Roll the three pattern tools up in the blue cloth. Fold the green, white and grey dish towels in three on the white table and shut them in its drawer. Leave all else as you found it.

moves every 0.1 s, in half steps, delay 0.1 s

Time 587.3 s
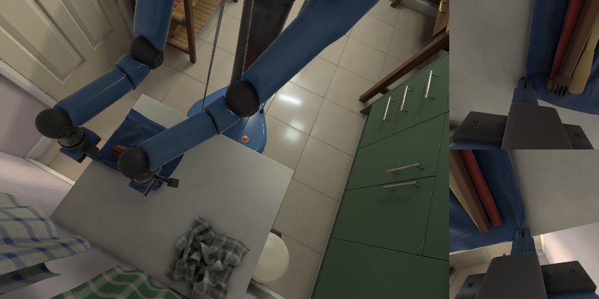C573 R401683296495599490455489411002e451633367 L452684272495599489545512589003e522620322

R476498501 L475498499495500503500
R477500503498500501500 L475498499
R476498501496500502500 L476498501497500504500
R476498501 L475498499497500504500
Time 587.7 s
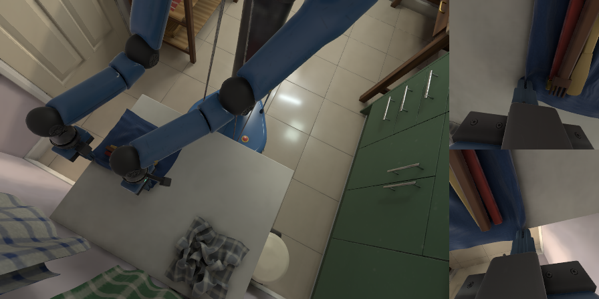C573 R396683297494599489455488412002e449631366 L447683272494599487545514588003e518616321

R480498501 L479500499496500502500
R485500501498500501500 L484498499496500502500
R491500500 L491500500
hold
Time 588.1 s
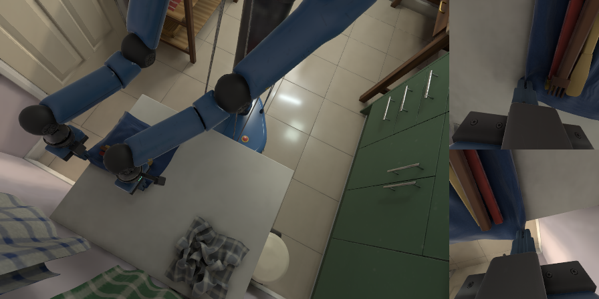C573 R392683297494599487455486412002e446630366 L442683271492599485544517588003e515613321

R500498500 L500498500
hold
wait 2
R501496502496500502500 L501496502496500502500
R504494503491500505500 L502490504491500505500
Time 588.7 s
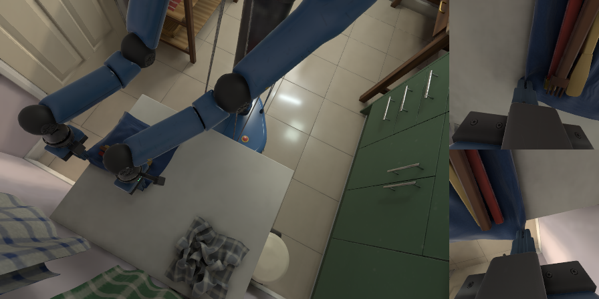C573 R391683297494599487455486412002e446630366 L442683271492598485544517588003e514612321

R504490504484500508500 L505486506486500507500
R505486506479500511500 L506482508482500509500
R506486508479500511500 L507484510482500509500
R506488508479500511500 L507484510481500507500
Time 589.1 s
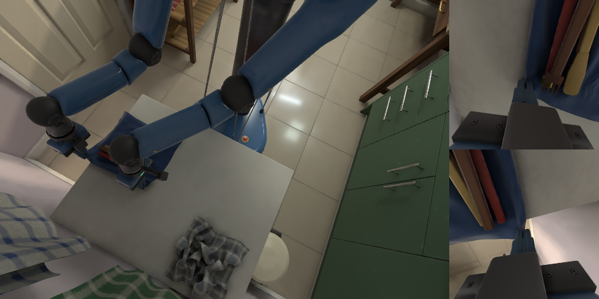C573 R392681298488596476457473414002e450635372 L443680272487596475543528586003e520621326

R507490510479500511500 L508488512479500508500
R507490510479500511500 L508490512479500511500
R510490511479500511500 L509490513479500511500
R511490512479500513500 L509490513479500511500
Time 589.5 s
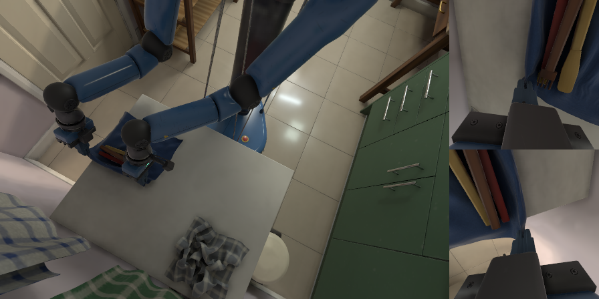C573 R394678300480590461459456420002e457640381 L444678275481590461541544580003e527629333

R511492512479500511500 L510494515479500511500
R511496512479500511500 L510496515479500511500
R510498515479500511500 L510500515479500511500
R510498515480500510500 L509502513479500511500
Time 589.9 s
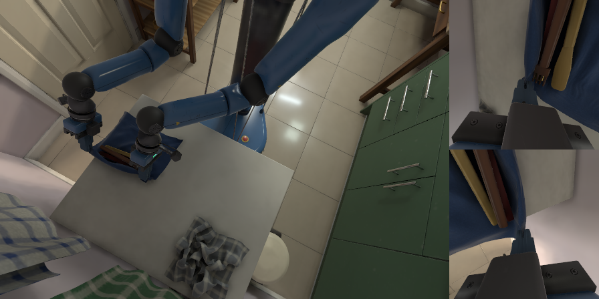C573 R396677302473581447464441428002e465644391 L447676278473581447537559572003e536636340

R510500511484500508500 L506502512484500508500
R506500508488500506500 L506500508489500505500
R503500505 L502500504493500504500
hold
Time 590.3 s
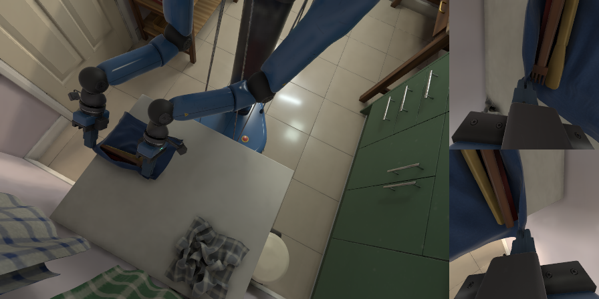C573 R398677305468571438468430436002e472646398 L448676281469571438532570564003e542639345

L500500500
hold
hold
hold
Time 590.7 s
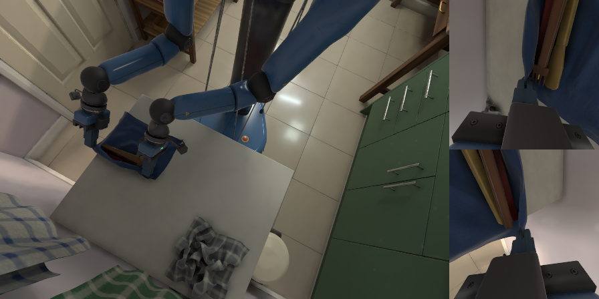C573 R398677305468571437468430437002e472646399 L448676281468570437532571563003e542639345

hold
hold
hold
R500498500
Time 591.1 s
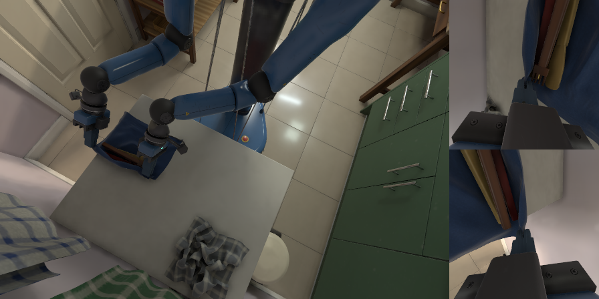C573 R398677305468571437468430437002e472646399 L448676281468571437532571563003e542639345

hold
hold
hold
hold
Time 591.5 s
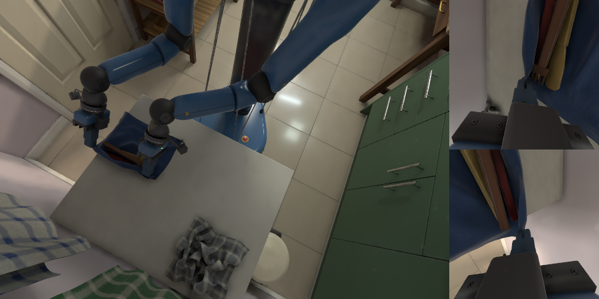C573 R398677305468571437468430437002e472646399 L448676281468571437532571563003e542639345

hold
R504502504495500503500
R507502510491500505500
R508502512489500505500
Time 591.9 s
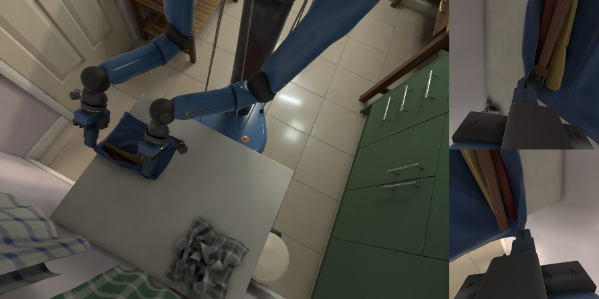C573 R398677305468570436469429437002e473646400 L448676281468571437532571563003e542639345

R507502510489502505500
R505500506493500504500
hold
hold
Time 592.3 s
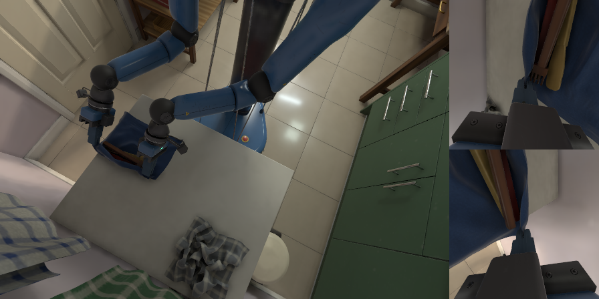C573 R400677308465564432471423443002e477647404 L448676281468570437532571563003e542639345

hold
R500500500500500500518
hold
hold
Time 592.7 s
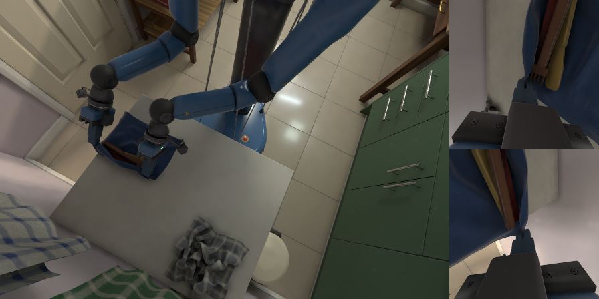C573 R400677308465564432471423443002e477647404 L448676281468571437532571563003e542639345

hold
hold
hold
hold
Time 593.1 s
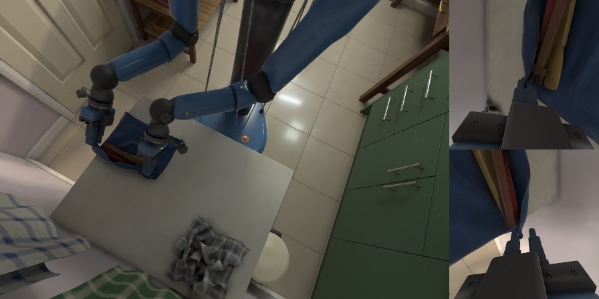C573 R400677308465564432471423443020e477647404 L448676281468571437532571563003e542639345

hold
hold
R504494507
R507488514500502500503
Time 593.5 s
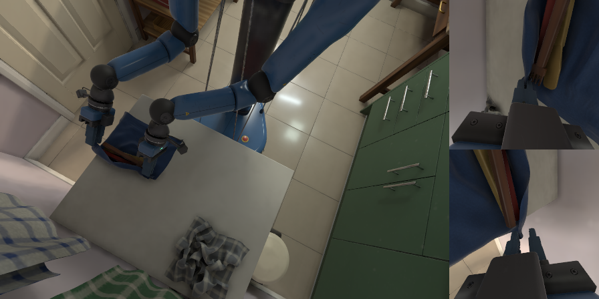C573 R400677308465564432471423443020e477647404 L448676281468571437532571563003e542639345

R511480521
R511474526499500498508
R504474530499502494500
R495478530500504487506
